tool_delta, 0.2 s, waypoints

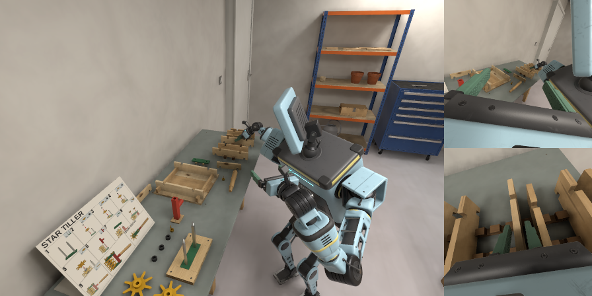R 111 871 1733, -73 64 24, 31 0 95, 29. L 168 520 758, -33 7 94, 94 3 33, 110. Base. Camera 927, -1 48 88, 100 1 0

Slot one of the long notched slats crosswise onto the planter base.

R501500499500500500471 L500500500500500500500 B500500500
